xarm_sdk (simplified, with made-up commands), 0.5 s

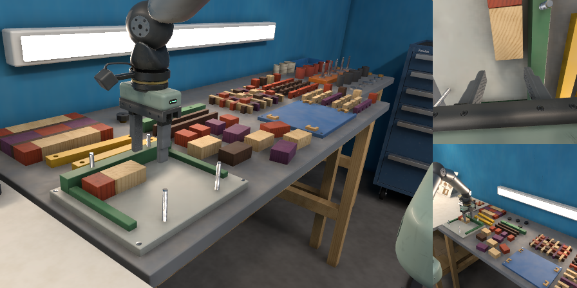R 565 244 69, 0 0 -100, 100 0 0, 58. Base. Camera 100 683 351, 54 -75 -38, -79 -60 7
arm.set_servo_cartesian([565.5, 243.7, 68.9, -179.8, -0.2, 89.9])
arm.set_gripper_position(445)
base.move(0.0, 0.0, 0.0)

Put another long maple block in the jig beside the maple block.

arm.set_servo_cartesian([545.7, 125.8, 69.0, -179.8, -0.2, 89.4])
